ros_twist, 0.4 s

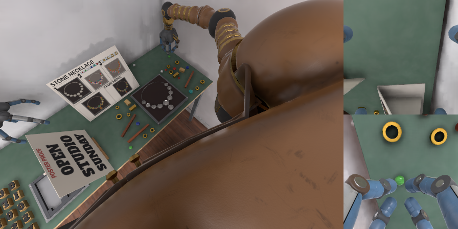R 797 -564 69, 0 0 -100, 73 68 0, 26, tips 0 -23 179, 23 0 179, 0 23 179, -23 0 179. L 737 417 168, 2 -20 -98, 68 72 -13, 190, tips 0 105 179, 105 0 179, 0 -105 179, -105 0 179. Base. Camera 85 -36 811, 31 -25 -92, -61 -79 0

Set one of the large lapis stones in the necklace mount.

right_twist: {linear: {x: 0.054, y: 0.149, z: 0.045}, angular: {x: 0.00, y: -0.08, z: 0.08}}
right_gripper: {position: 0.026}
right_thumb: {thumb_x: 0.000, thumb_y: 0.000, thumb_z: 0.000}
right_index: {index_x: 0.000, index_y: 0.000, index_z: 0.000}
right_middle: {middle_x: 0.000, middle_y: 0.000, middle_z: 0.000}
right_ring: {ring_x: 0.000, ring_y: 0.000, ring_z: 0.000}
left_twist: {linear: {x: 0.000, y: -0.001, z: 0.000}, angular: {x: 0.00, y: 0.00, z: 0.00}}
left_gripper: {position: 0.190}
left_thumb: {thumb_x: 0.000, thumb_y: 0.000, thumb_z: 0.000}
left_index: {index_x: 0.000, index_y: 0.000, index_z: 0.000}
left_middle: {middle_x: 0.000, middle_y: 0.000, middle_z: 0.000}
left_ring: {ring_x: 0.000, ring_y: 0.000, ring_z: 0.000}
cmd_vel: {linear: {x: 0.000, y: 0.000}, angular: {z: 0.000}}
